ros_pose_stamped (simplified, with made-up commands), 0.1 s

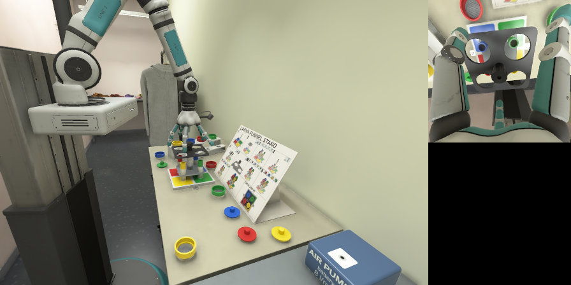R 391 178 179, 0 0 -100, -70 -71 0, 158, tips 0 -89 147, 109 -35 133, 52 73 147, -52 72 147, -112 -36 130. Base. Camera 442 -684 473, 7 94 -32, 100 -7 2
pose: {position: {x: 0.3907, y: 0.1784, z: 0.1794}, orientation: {x: 0.925, y: -0.381, z: 0.000, w: 0.001}}
gripper: {position: 0.1581}
thumb: {thumb_x: 0.0000, thumb_y: -0.0894, thumb_z: 0.1471}
index: {index_x: 0.1091, index_y: -0.0353, index_z: 0.1326}
middle: {middle_x: 0.0525, middle_y: 0.0728, middle_z: 0.1466}
ring: {ring_x: -0.0525, ring_y: 0.0722, ring_z: 0.1469}
little: {little_x: -0.1117, little_y: -0.0364, little_z: 0.1303}
base: {forward: 0.0000, left: 0.0000, turn_left: 0.000}

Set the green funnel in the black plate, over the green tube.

pose: {position: {x: 0.3904, y: 0.1789, z: 0.1820}, orientation: {x: 0.925, y: -0.381, z: 0.000, w: 0.001}}
gripper: {position: 0.1503}
thumb: {thumb_x: 0.0000, thumb_y: -0.0790, thumb_z: 0.1471}
index: {index_x: 0.1125, index_y: -0.0363, index_z: 0.1286}
middle: {middle_x: 0.0494, middle_y: 0.0672, middle_z: 0.1466}
ring: {ring_x: -0.0495, ring_y: 0.0677, ring_z: 0.1469}
little: {little_x: -0.1122, little_y: -0.0367, little_z: 0.1296}
base: {forward: 0.0000, left: -0.0001, turn_left: 0.000}
